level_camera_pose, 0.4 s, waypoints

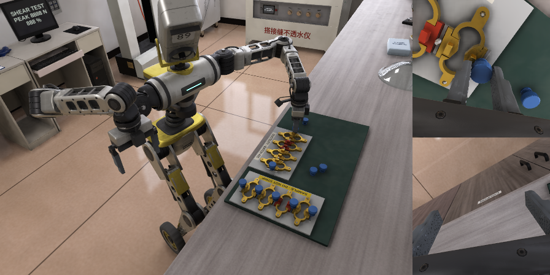R -244 584 642, 0 100 0, 75 0 67, 110. L 325 822 1045, 0 100 0, 25 0 97, 26. Base. Camera 881, -5 63 78, 100 8 0
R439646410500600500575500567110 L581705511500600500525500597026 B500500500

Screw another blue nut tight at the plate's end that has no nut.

R439646411 L582706511500600500559500580000
